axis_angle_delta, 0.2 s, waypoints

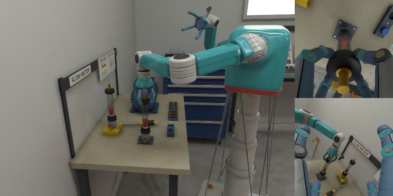R 343 -10 566, 29 95 -7, 89 -30 -34, 126, tips 0 -73 123, 72 0 123, 0 72 123, -72 0 123. L 468 365 225, 0 1 -100, -3 -100 -1, 44, tips 0 28 122, 28 0 123, 0 -29 123, -29 0 122. Base. Camera -10 1284 628, 42 -84 -35, -90 -44 -2

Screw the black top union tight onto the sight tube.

right position: 0.0 0.0 0.0; rotation: -0.28 -0.96 -0.03 0.1
left position: 0.0 0.1 0.1; rotation: 0.01 0.03 -1.00 28.0; gripper: 3.0; thumb: 0.0 -1.8 -0.7; index: -2.6 0.0 -1.2; middle: 0.0 2.6 -1.1; ring: 2.5 0.0 -1.1
base: 0.0 0.0 0.0
